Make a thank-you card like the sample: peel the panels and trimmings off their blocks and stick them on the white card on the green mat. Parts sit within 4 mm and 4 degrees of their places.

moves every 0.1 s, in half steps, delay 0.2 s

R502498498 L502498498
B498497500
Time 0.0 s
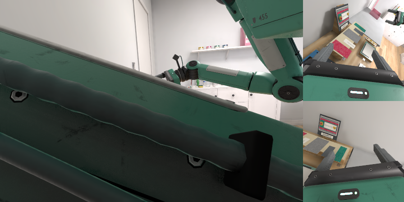C511 R497523450404528497486462592110e620525393 L454521317491544589594474522110e546527258

B494490500
L504498502 B487481500
B481471500
B475463500
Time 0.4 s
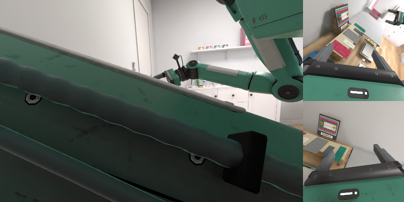C511 R498523451404528497486462591110e621525395 L454521318491544590594474522110e547527260

B470456500
B467450500
B464446500
B463445500
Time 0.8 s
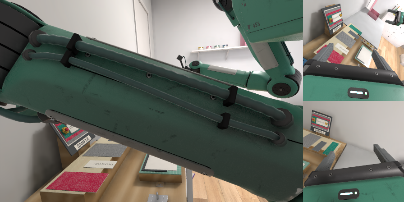C511 R506523471404528497486462592110e628525411 L463521338491544589594474522110e554527276

B462444500
B464445500
B466449499
B469454499
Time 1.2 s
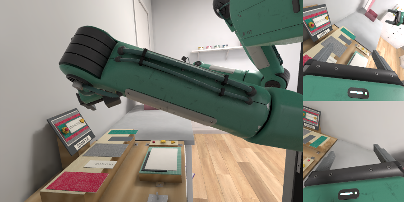C511 R517523497404528497486462592110e639525437 L473521364491544589594474522110e564527302

B474460500
B479468500
B484477500
B491487500
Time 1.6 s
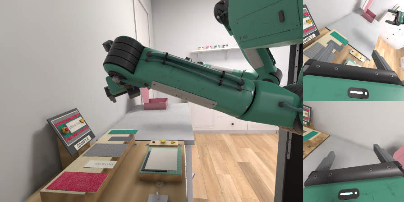C511 R526524520404528497486463592110e649525463 L482521387491544589594474522110e575527328

hold
hold
hold
hold
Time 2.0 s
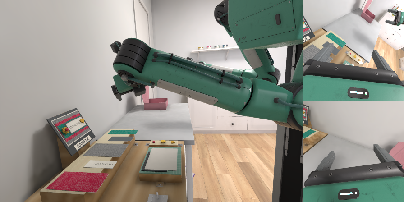C511 R528523524404528497486463592110e651525467 L484521391491544589594474522110e576527332

hold
hold
hold
hold
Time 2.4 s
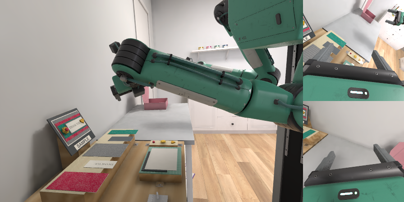C511 R527523524404528497486463592110e650525467 L484521391491544589594474522110e576527332

hold
hold
hold
L502498500
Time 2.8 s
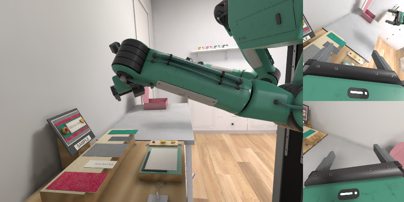C511 R527523523404528497486462592110e650525467 L484521391491544589594474522110e576527332

L498500502498498504500
L492502504496496506500
L484502505494494510500
L478502507491492516500
L472502509487488519500
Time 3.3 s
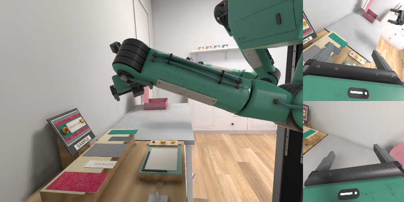C511 R527523523404528497486462592110e650525467 L481522391487546588594479525110e576527332

L466502508485486523500
L460498510483486529500
L454492510480484533500
L450486510480484539500
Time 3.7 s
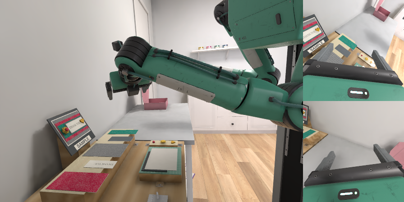C511 R527523524404528497486462592110e650525467 L475522393473551582594495534110e576527333

L446478510478484545500
L446466508476482551500e496498504
L448452508473484557500
L450438510469484563500
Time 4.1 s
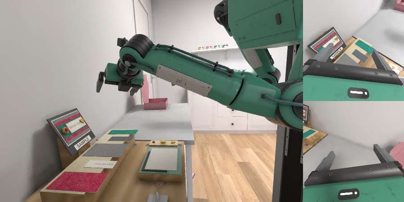C511 R527523524404528497486462592110e650525467 L463519395449552569586528543110e575526335

L453422512467486569500e494498510
L461410512467488575500e494496506
L471400513462490578500e494496504
L483390515458490582500e492496504
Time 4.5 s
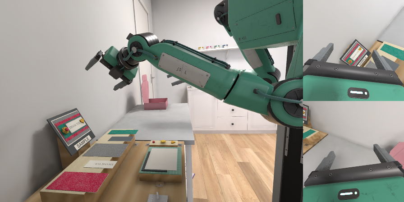C511 R527524524404528497486463592110e650525467 L452505398422535551557573538110e573526337

L495388518454492586500e490494500
L507390518448494588500e490494496
L517400523440494587500e488492489
L529414529434494587500e487490485
